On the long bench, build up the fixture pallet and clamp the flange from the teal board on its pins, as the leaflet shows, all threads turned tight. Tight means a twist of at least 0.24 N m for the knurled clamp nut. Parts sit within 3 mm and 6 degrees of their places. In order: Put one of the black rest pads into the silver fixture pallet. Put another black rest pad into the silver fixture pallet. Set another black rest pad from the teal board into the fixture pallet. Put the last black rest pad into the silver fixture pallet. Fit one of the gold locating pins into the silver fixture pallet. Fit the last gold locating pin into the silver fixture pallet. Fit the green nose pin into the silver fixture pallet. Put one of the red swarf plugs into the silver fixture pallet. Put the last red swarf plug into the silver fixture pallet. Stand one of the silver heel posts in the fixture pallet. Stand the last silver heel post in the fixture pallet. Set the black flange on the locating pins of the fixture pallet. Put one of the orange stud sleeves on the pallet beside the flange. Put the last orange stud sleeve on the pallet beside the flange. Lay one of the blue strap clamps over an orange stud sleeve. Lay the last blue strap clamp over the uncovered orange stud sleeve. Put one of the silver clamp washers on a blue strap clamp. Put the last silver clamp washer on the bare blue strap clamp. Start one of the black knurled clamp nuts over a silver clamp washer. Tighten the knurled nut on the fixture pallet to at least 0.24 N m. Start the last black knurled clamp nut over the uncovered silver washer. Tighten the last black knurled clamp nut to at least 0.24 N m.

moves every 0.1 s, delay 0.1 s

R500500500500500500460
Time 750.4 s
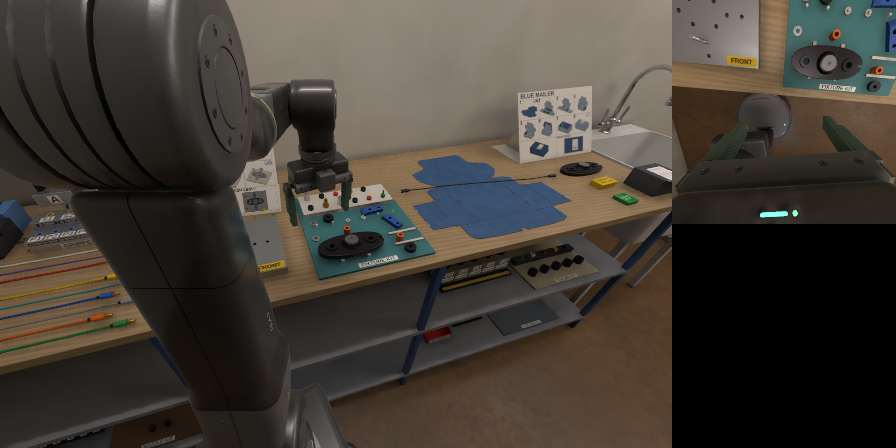C539 R493592379500600500589500546110e477505292

R498502505500500500460
R496505515500501500460
R494510530500501500460
R492514544500502500460
R490517554500503500477
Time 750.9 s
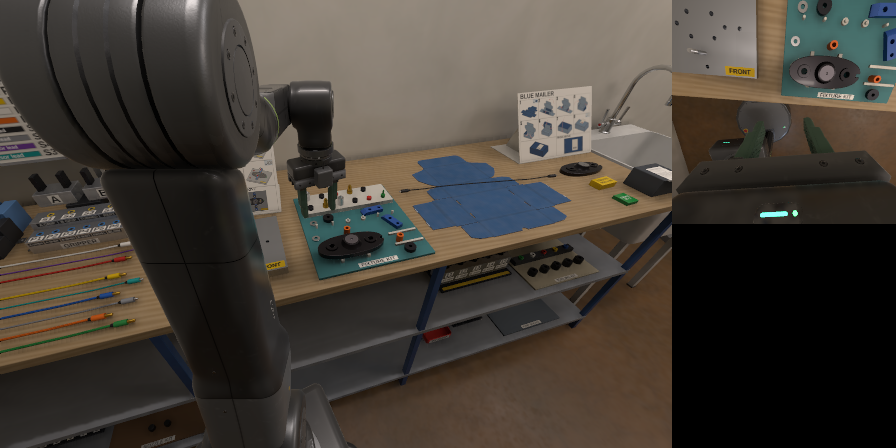C539 R491596391500600500590500544034e476507305

R489519558500504500500
R489520559501505500500
R489520559501505500500
R489519559501505500500
R489519559501505500500
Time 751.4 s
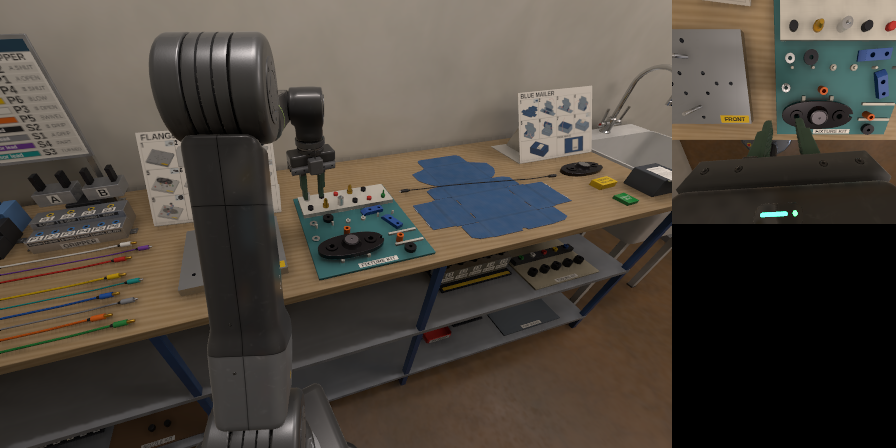C539 R485606419500600499593500537032e474515329

R489519559501504500500
R489520559501504500500
R490525555501503500500
R491530547501502500500
R494530532
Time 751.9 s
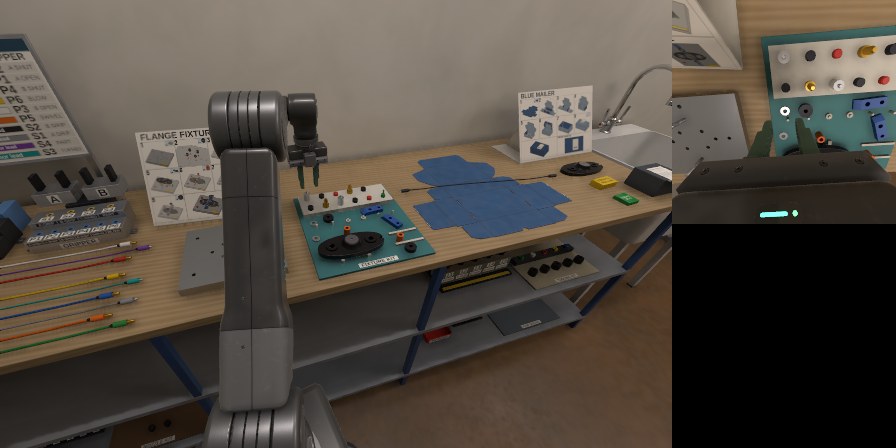C539 R480618449500600499595500531032e471536358

R497526515501501500500
R499516504
R499507499
hold
hold
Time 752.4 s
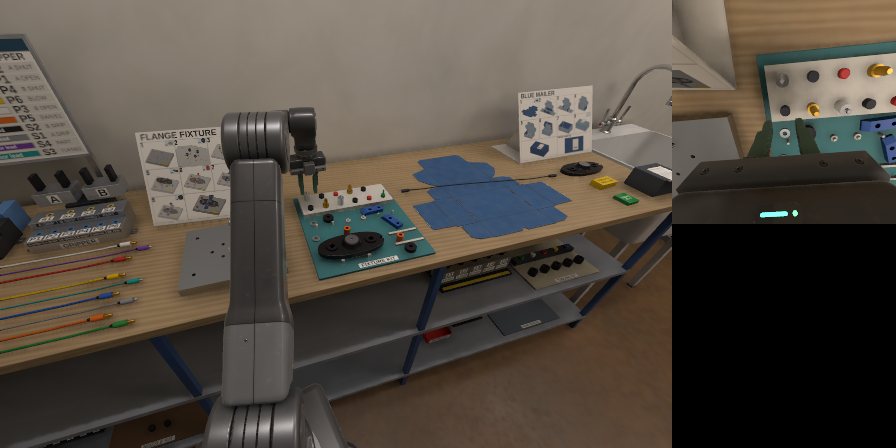C539 R478628456500600500596500530032e470546367

R500499499
hold
hold
R500498498
hold
hold
R499499498
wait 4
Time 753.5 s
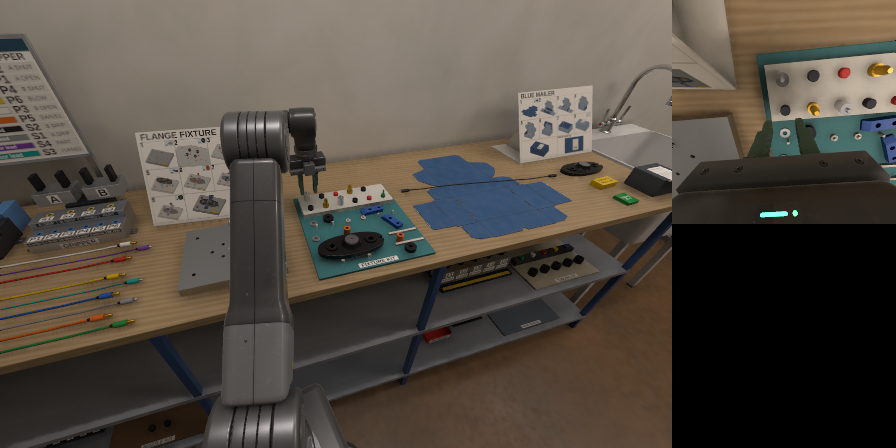C539 R478628456500600500596500530032e470545366

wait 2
R501510499
R502521499
R502529499
R501530499
R500525499
R499518498
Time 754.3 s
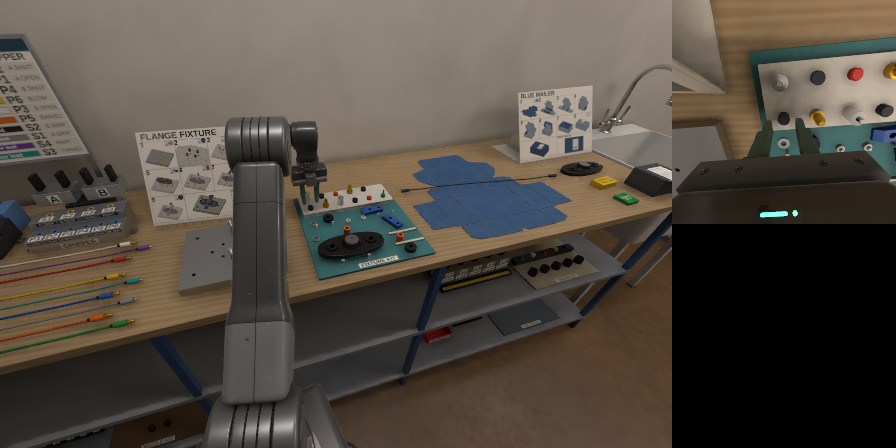C539 R479639456500600500596500530032e470549369

R499508498
hold
R500499499
R500499499500500500477
hold
hold
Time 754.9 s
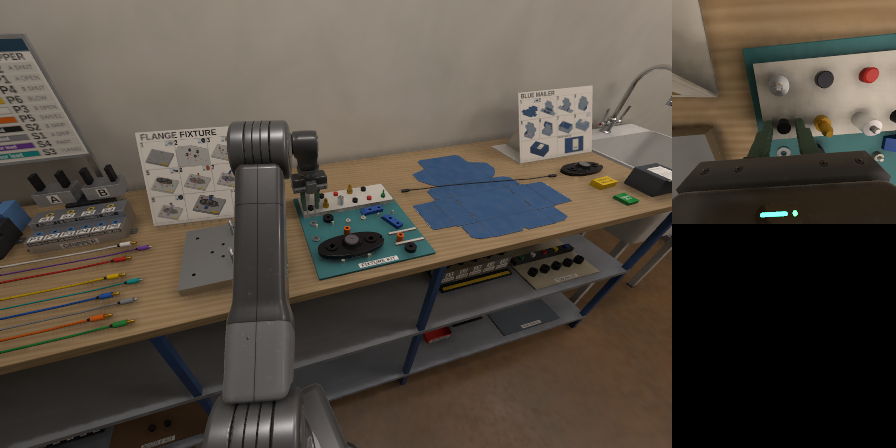C539 R479645456500600500596500530032e470551370

hold
hold
hold
R500489499
R499478498
R494464495
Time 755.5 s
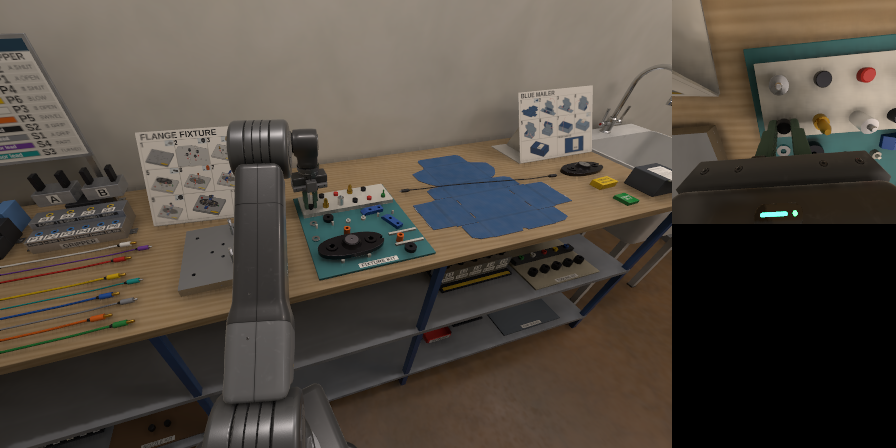C539 R479642456500600500596500530018e470550370

R486457490
R473459481
R461468472
R454478466
R451487464
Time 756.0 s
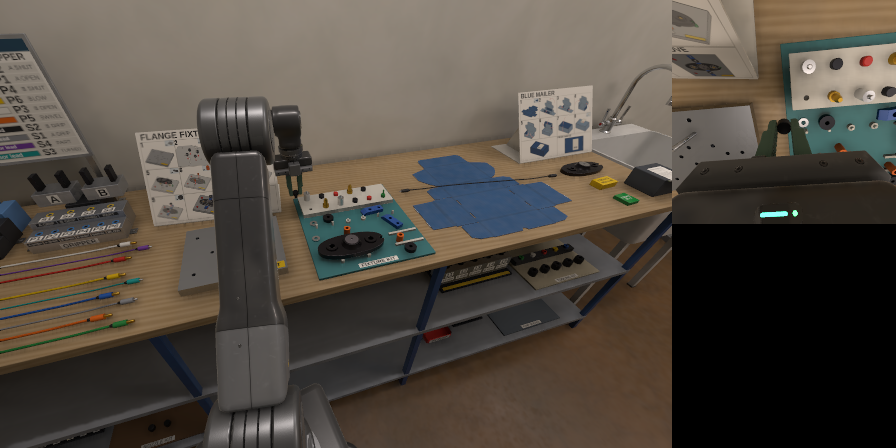C539 R464622445500600500596500530018e463535356

R450494463
R450497463
R450498463500500501500
R449499464
R449501464
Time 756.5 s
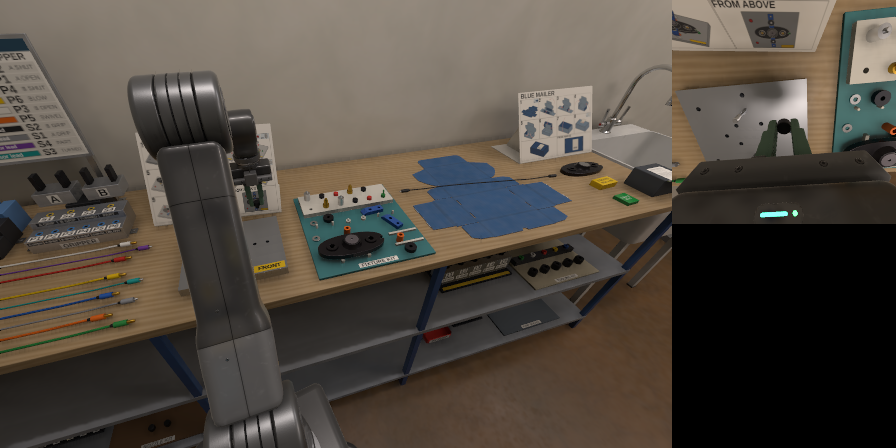C539 R437621426500600500596500529018e453526342

R451502465
R458504468
R466506474
R479510484
R491512493
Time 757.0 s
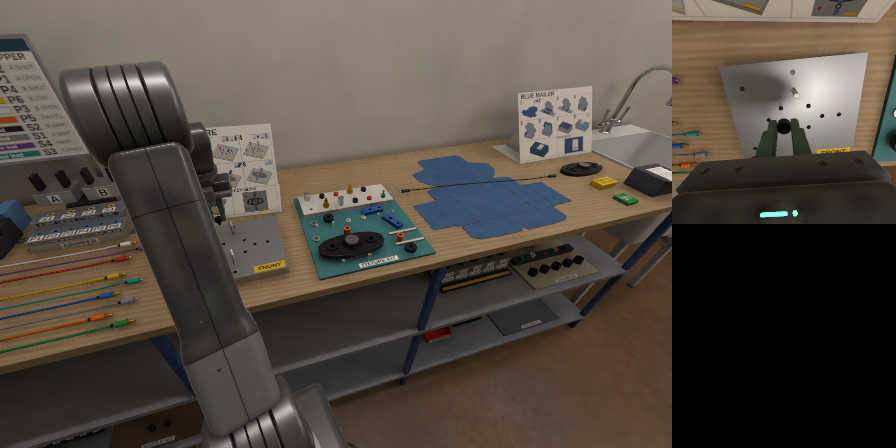C539 R417624411500600500596500530018e446523334

R498508498
R500503499
hold
hold
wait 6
R502506499
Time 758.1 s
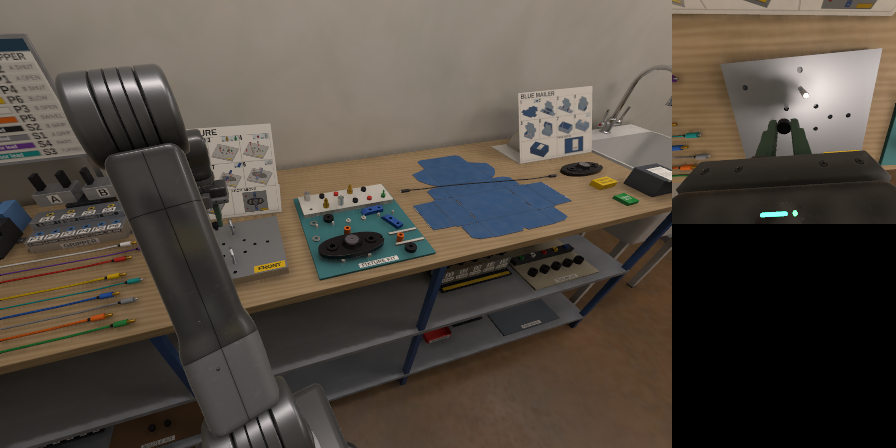C539 R416627411500600500596500530018e445524334

R503514499
R503520499
R502521500
R502521500
R501520499
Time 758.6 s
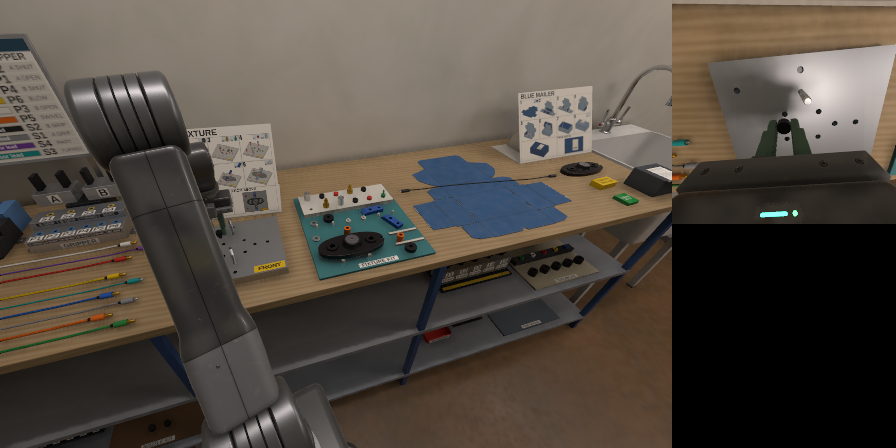C539 R417637411500600500596500530018e443527338

R501515499
R500510499
R500508499
R500508499
R500505499
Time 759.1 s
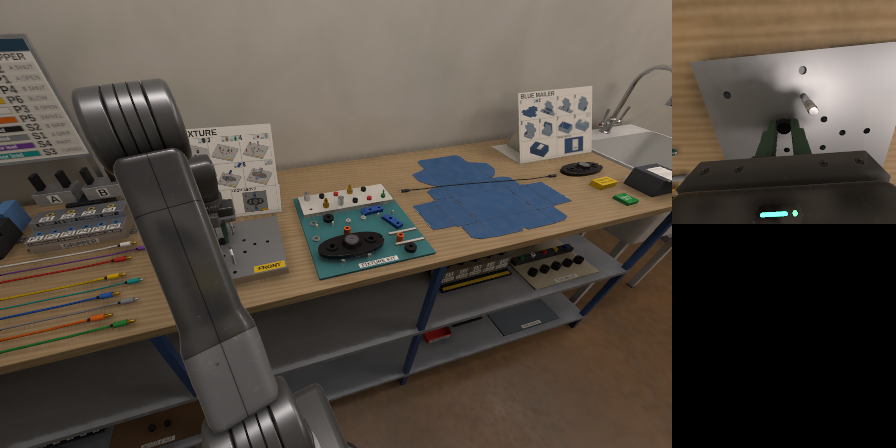C539 R417643411500600500596500530018e442529340

hold
hold
R500499499500500500510
R500499499500500500508
hold
hold
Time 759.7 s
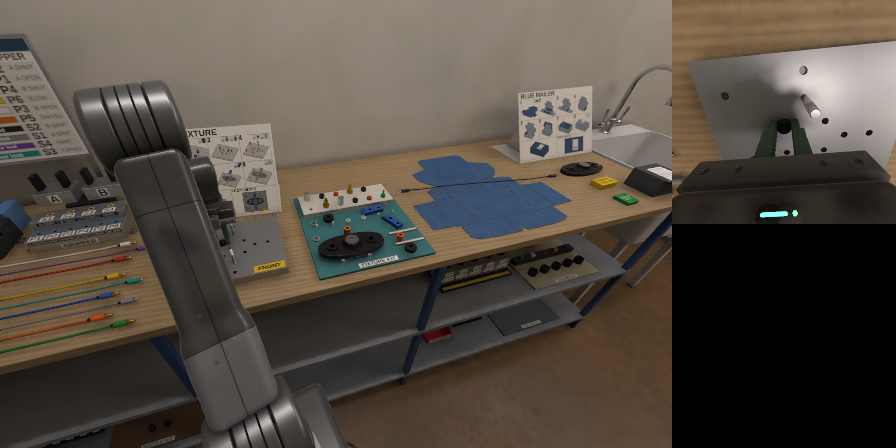C539 R417644411500600500596500530028e441529341

R501500499
hold
hold
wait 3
R500488499
R500476499
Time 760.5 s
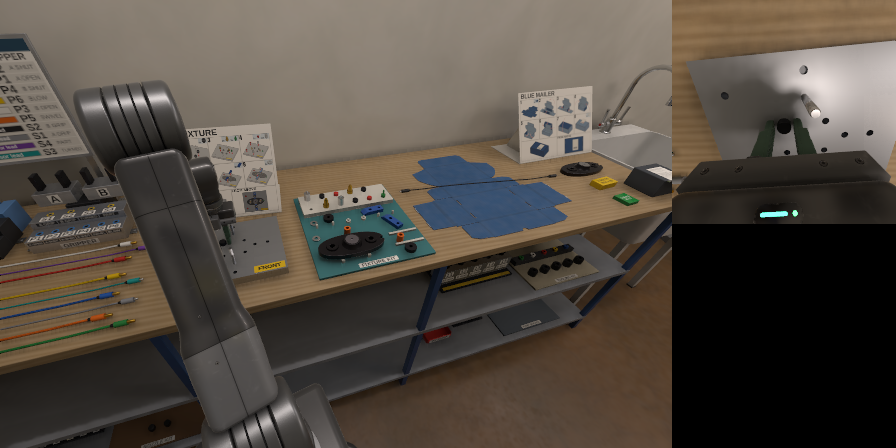C539 R417644411500600500596500530026e441529341

R502467500
R505464503500500500506
R516471513501500500500
R529481525
R541492536502500501500
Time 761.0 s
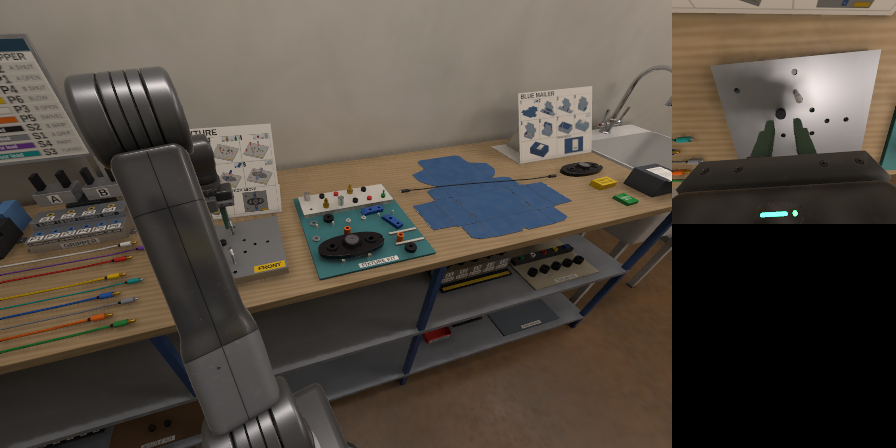C539 R420629414500600501596500530026e446525337

R548497541503500501500
R550499543505500501500
R550499543506500501500
R550499543506500501500
R550499544506500501500
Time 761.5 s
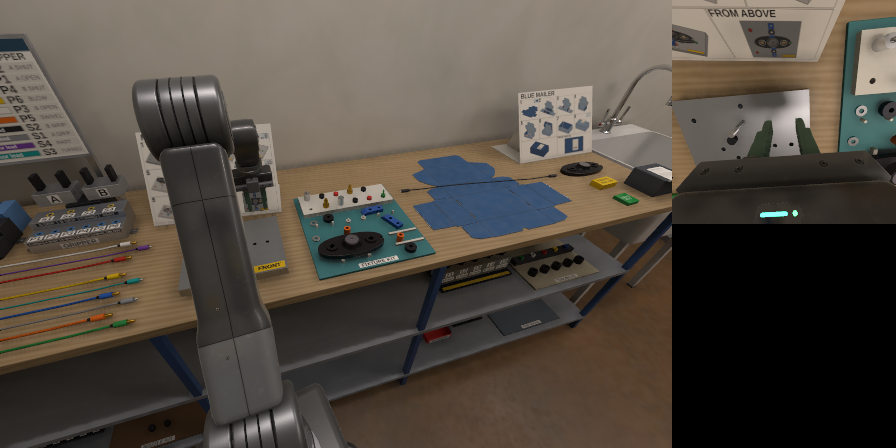C539 R447627438497600508596500530032e458531350

R550499544506500502500
R550500543506500502500
R550501543505500501500
R548504542505500501500
R545509539
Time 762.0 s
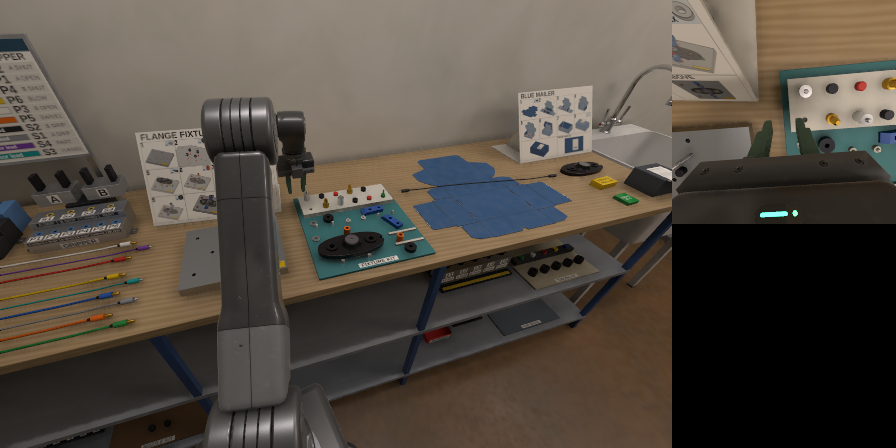C539 R471627459494599516595501530032e468540362

R539513534503500500500
R525518522
R511518509
R502511501
R500504499
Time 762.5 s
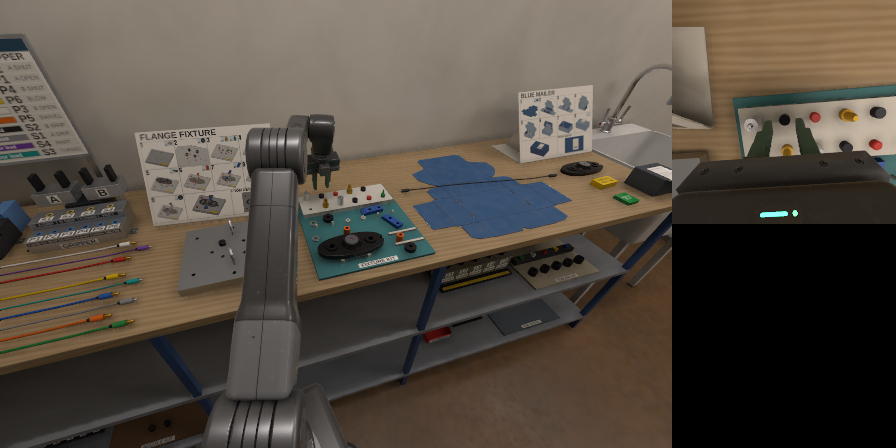C539 R488636474494598519595500530032e476556374

hold
hold
R499499498
hold
hold
hold
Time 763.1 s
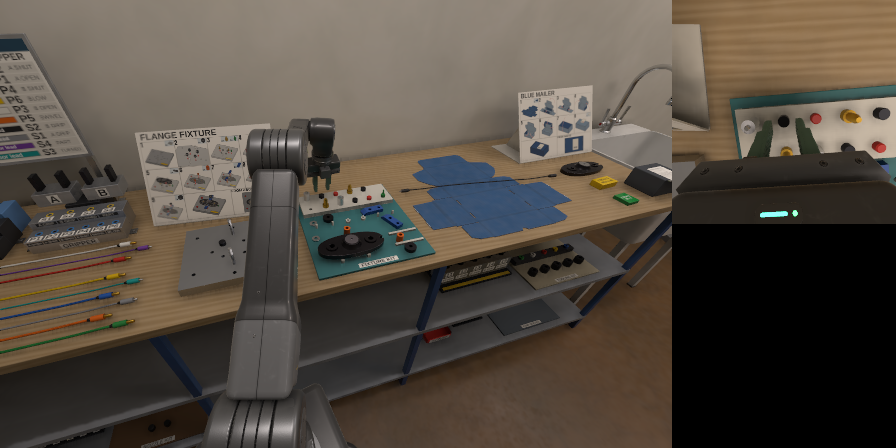C539 R488637474494598520595500530032e476556374

hold
R500508499
R499516499
R499518499
R499513499
R500507498
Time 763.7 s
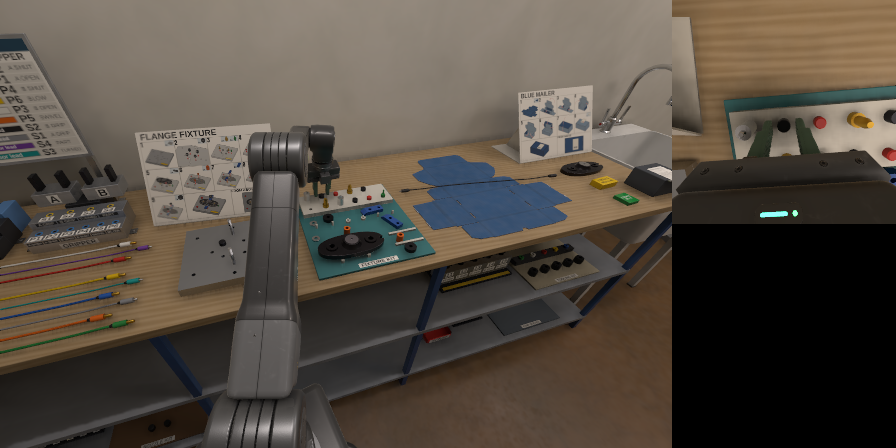C539 R487643475494598520595500530032e476558375

hold
hold
R500499499500501500476
hold
hold
hold
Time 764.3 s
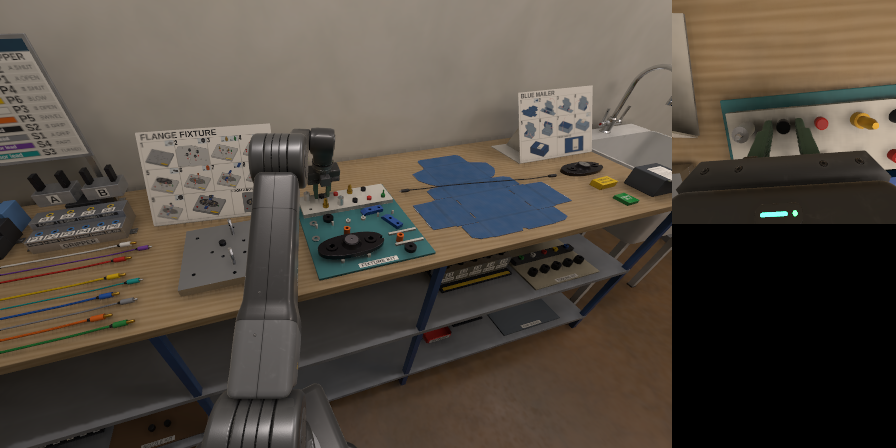C539 R488644474494598520596500529022e476558375

hold
hold
R499488498
R498477497
R493470491
R485472482
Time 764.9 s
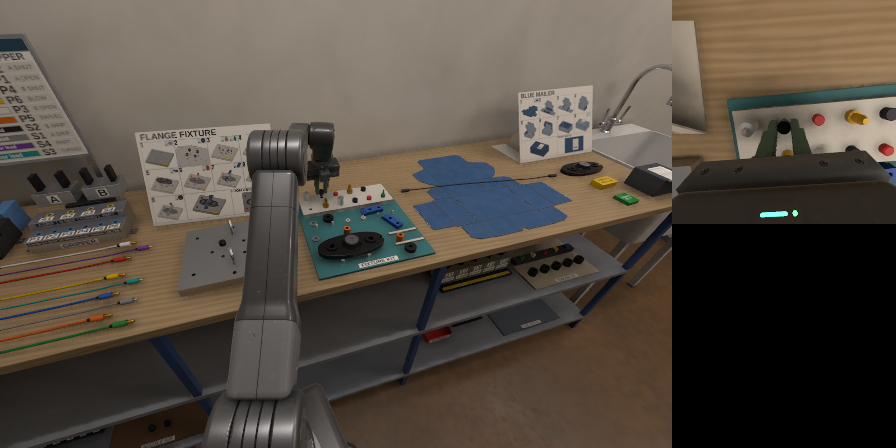C539 R487638474494598520596500529018e476556374

R472476469
R462483458
R457489451
R457494450
R456497450
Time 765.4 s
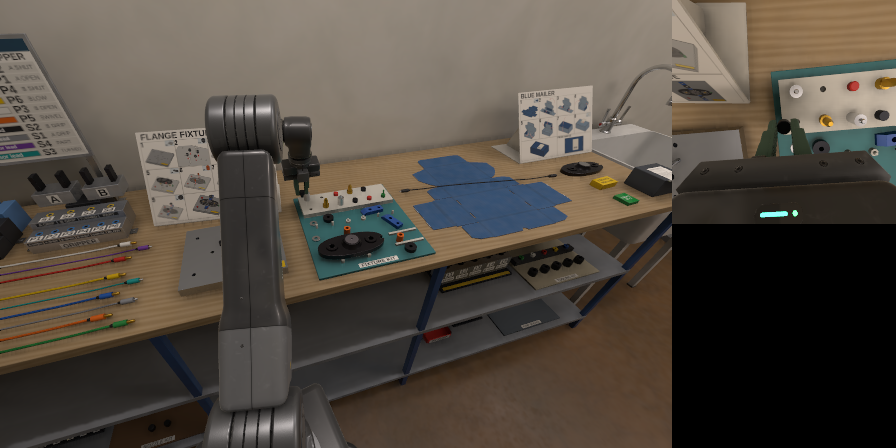C539 R470629455494598520596500529018e469537359

R456499451
R456499451
R457499450
R457499450
R456499451
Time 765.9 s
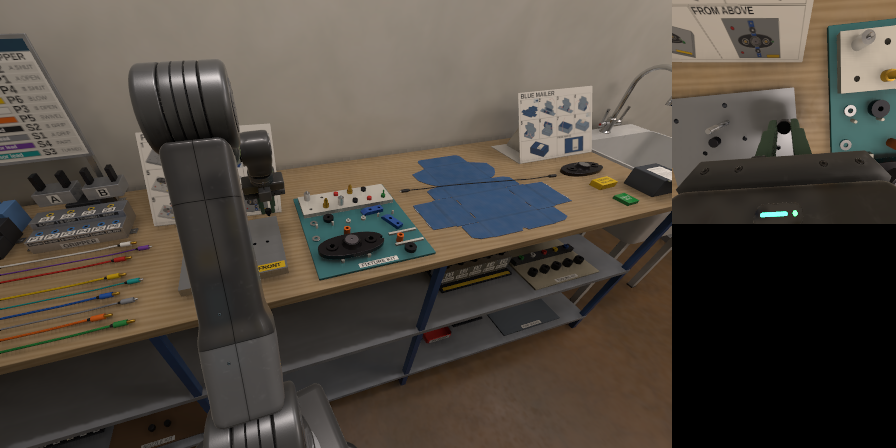C539 R445629426494598520596500529018e458521337

R457501451
R457504451
R461510455
R466516461
R479519475
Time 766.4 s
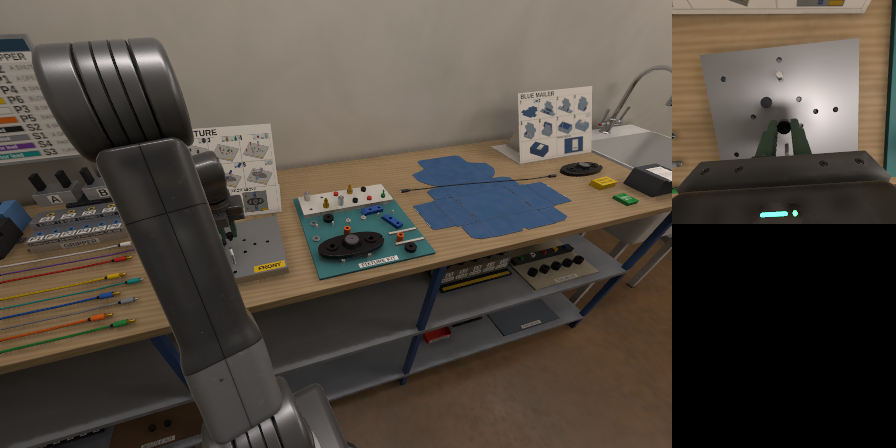C539 R425632404494598520596500529018e452517325

R491519488
R498513497
R500505499
hold
hold
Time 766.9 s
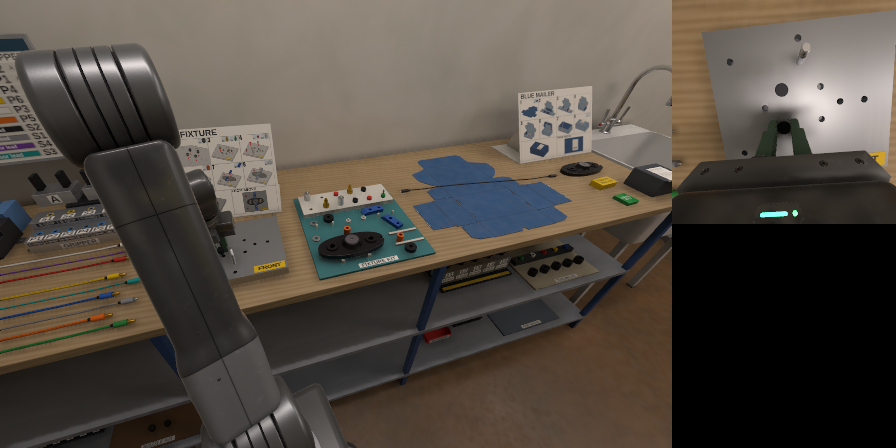C539 R421639399494598520596500529018e448518325

hold
hold
R501499500
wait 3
R501504499
R501508499
R500510499
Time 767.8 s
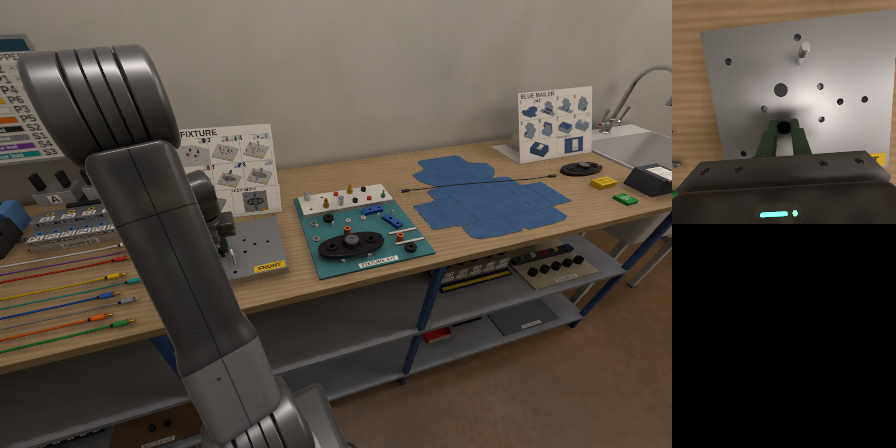C539 R421640399494598520596500529018e448518325

R500509499
R501506499
hold
hold
R500500499501500500510
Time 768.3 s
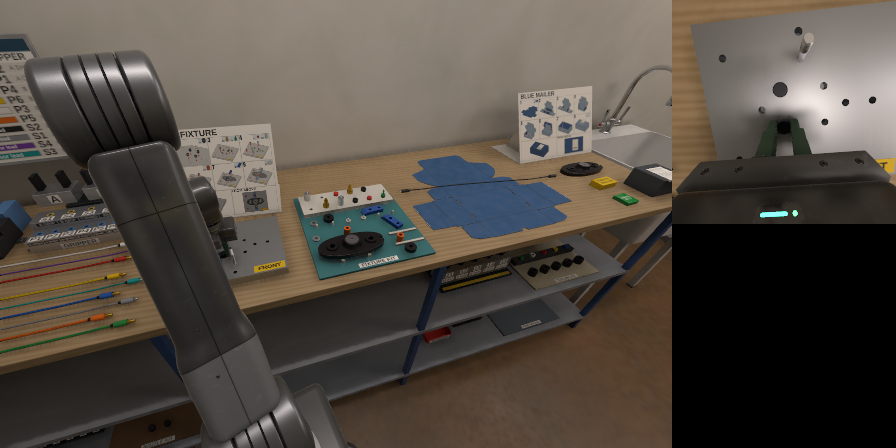C539 R421644399494598520596500529018e446519327

R500500499501499500508
hold
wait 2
R501499499
hold
hold
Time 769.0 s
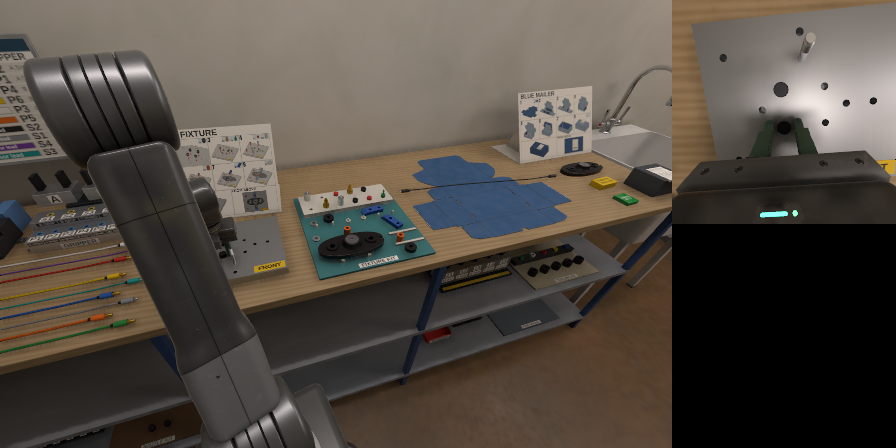C539 R421644399494598520595500530028e446519327

hold
hold
hold
R502489500
R505479503
R518473512499501500500
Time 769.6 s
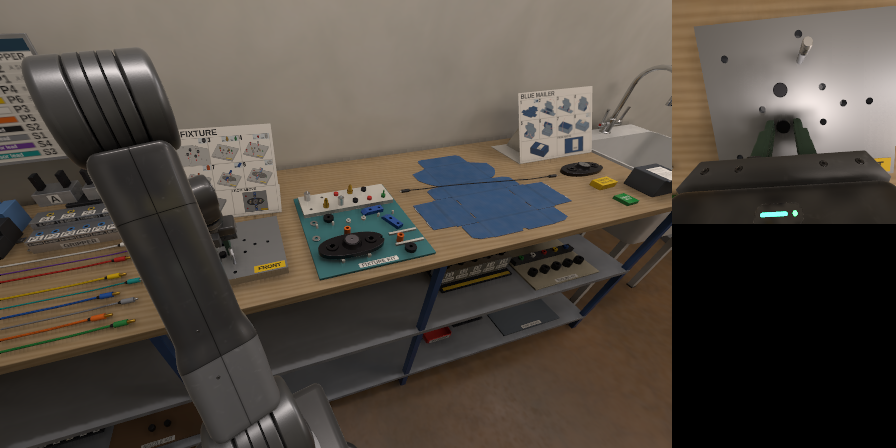C539 R422640400494598520595500530026e448518325

R532475522498501500506
R545481530498500500500
R551488534498500499500
R553494536497500498500
R553497537496500499500
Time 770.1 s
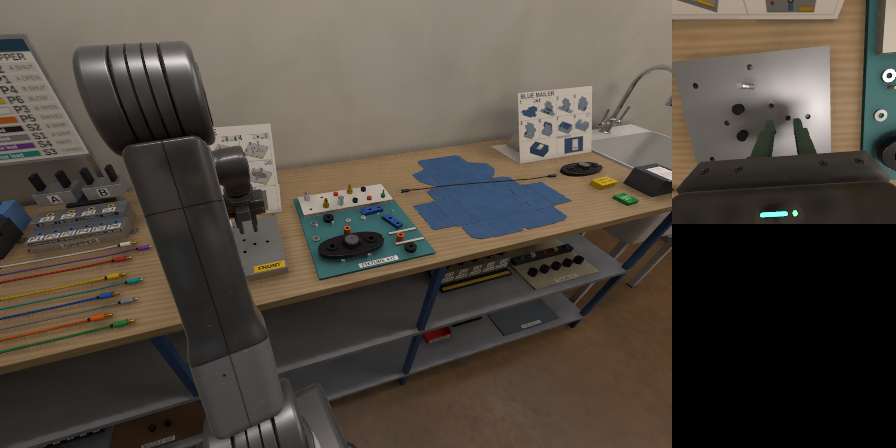C539 R444631416495599516596500529032e458519332

R553498537496500499500
R554499536497500498500
R554500535497500498500
R553500535496500498500
R553500536496500498500
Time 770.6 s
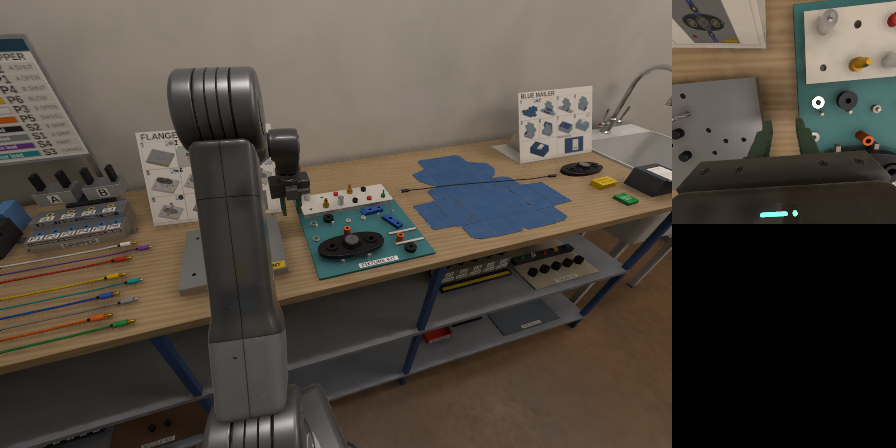C539 R473631436497600508595501530032e469528349

R553499536497500498500
R553499536497500499500
R552500536497500499500
R552501536497500498500
R551502535
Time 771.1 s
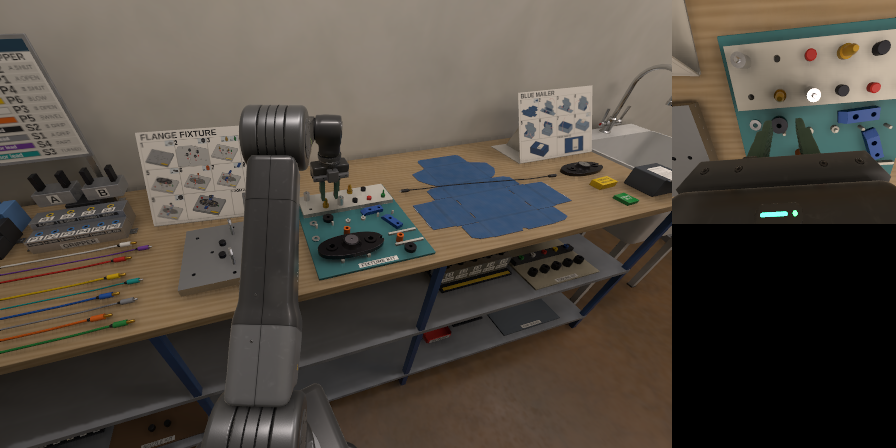C539 R498631454499600502595501530032e478542364

R546504531499501499500
R538507525
R523510516
R510511507
R502506501
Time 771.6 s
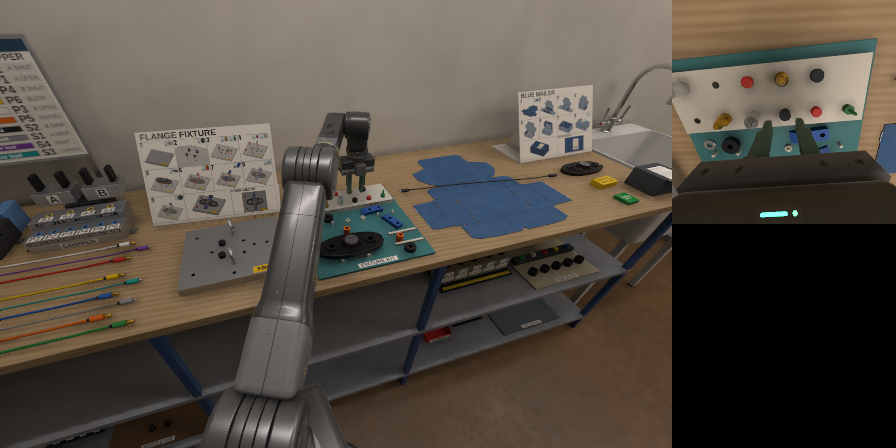C539 R517635467500600500596500529032e489566379

R500502499
R499500499
hold
hold
hold
hold
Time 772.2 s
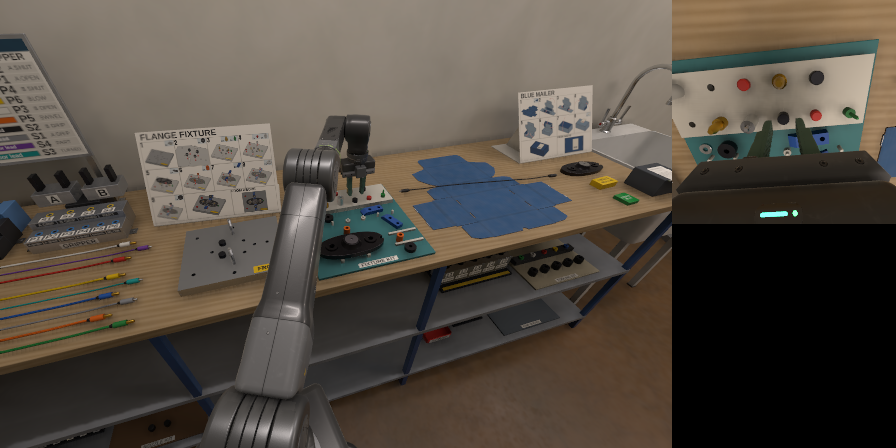C539 R518637468500600501596500529032e490568380

hold
R499498498
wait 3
R499508498
R499516498
R499518499500499500500
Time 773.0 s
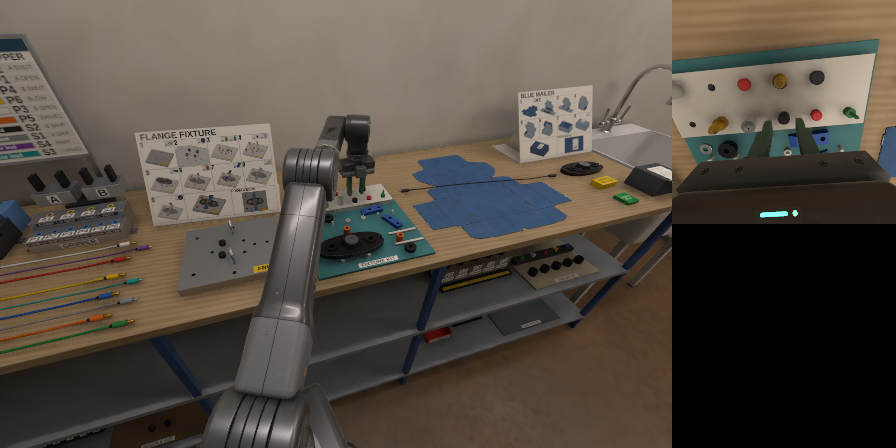C539 R518638468500600500596500529032e490568380

R500513499
R500507499500500500500
hold
R499499498
R499499498500500500476
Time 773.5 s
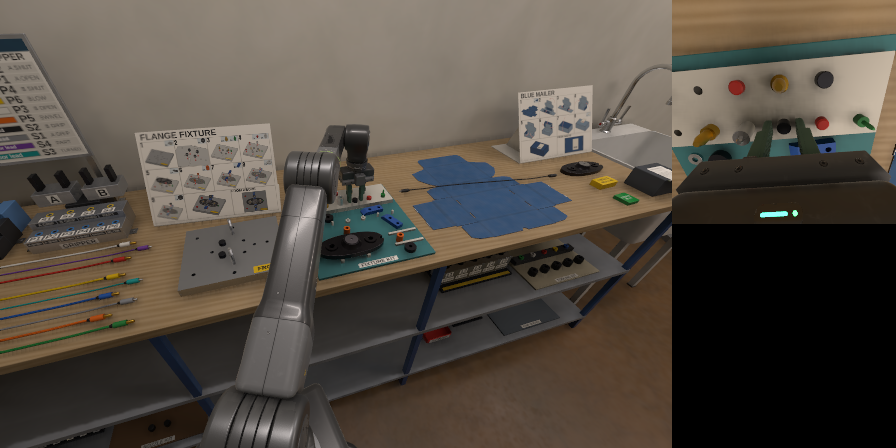C539 R518644468500600500596500530032e490570380

hold
hold
hold
hold
hold
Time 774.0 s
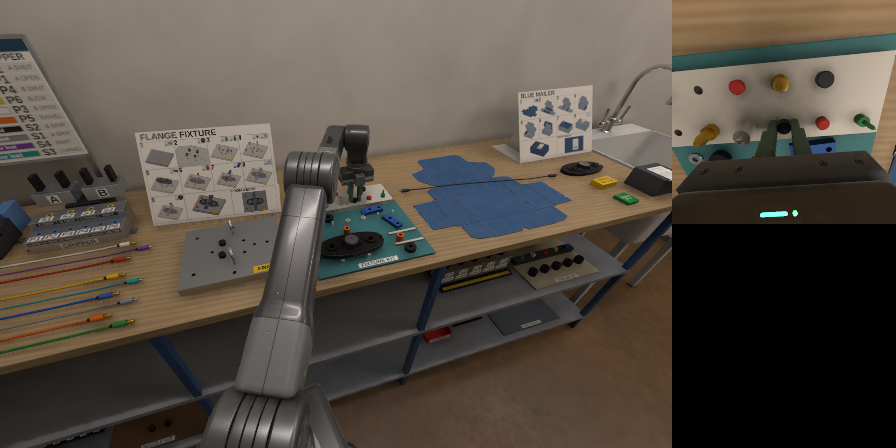C539 R517645468500600500596500530019e490570380

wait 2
R500488499
R500477499
R499469498
R497469497
R488474492
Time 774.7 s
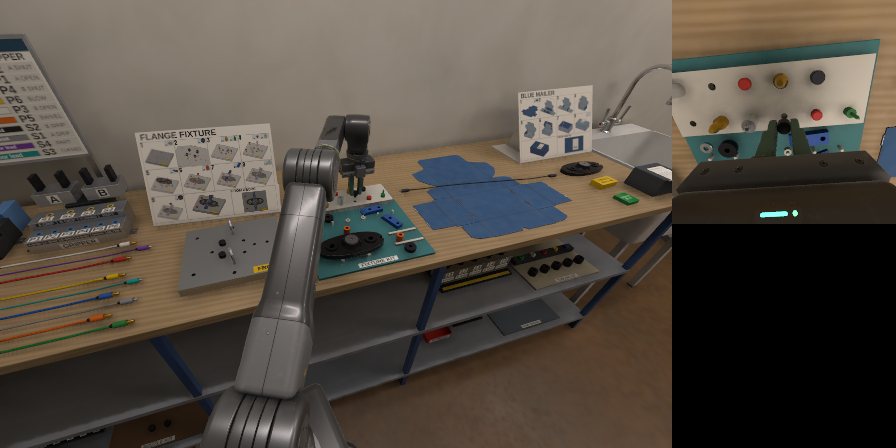C539 R517635468500600500596500530018e489568379

R476483484
R460491475
R450495469
R446498467
R445498466
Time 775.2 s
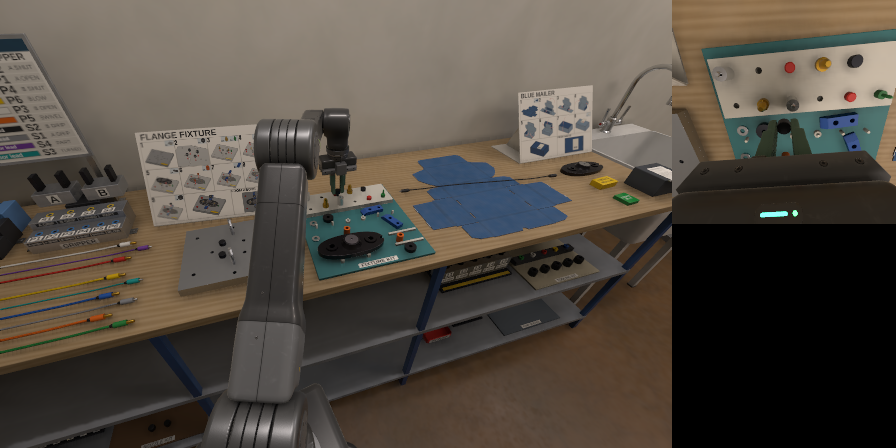C539 R499629457500600500596500530018e481550370

R445499466
R445499466
R445499466
R445498466
R445498466
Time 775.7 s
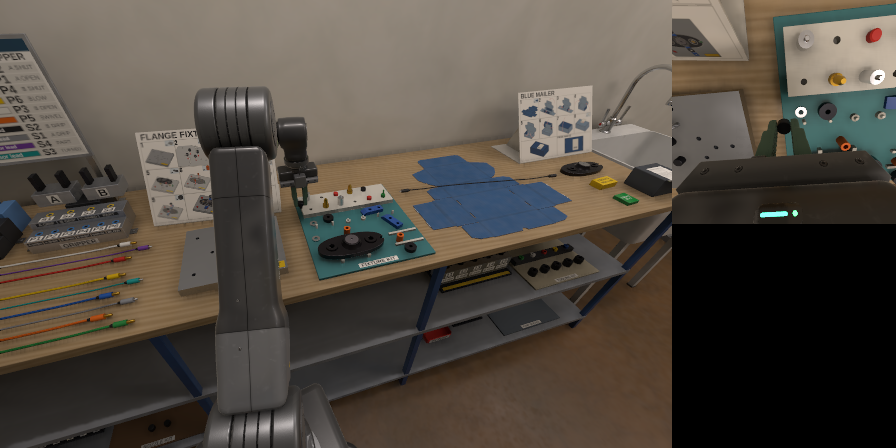C539 R467629437500600500596500530018e465532353

R445499466
R445502466
R446505467
R450510469
R457514473
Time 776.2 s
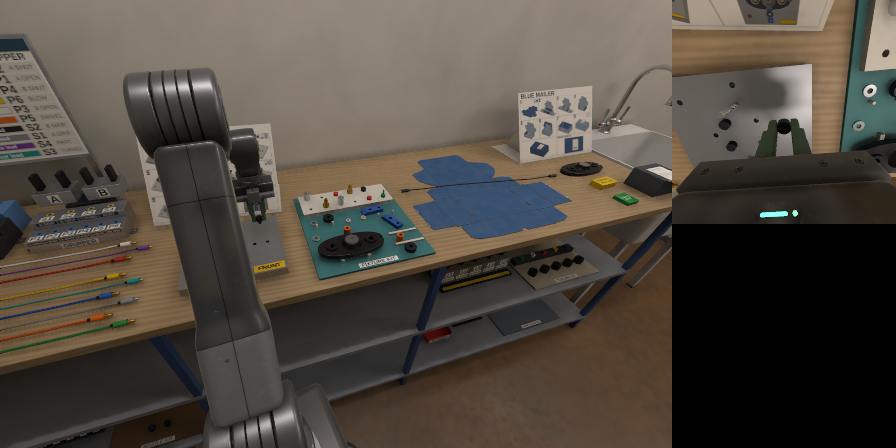C539 R439632420500600500596500530018e453525341

R473518483
R488519492
R497513498
R500505499
hold
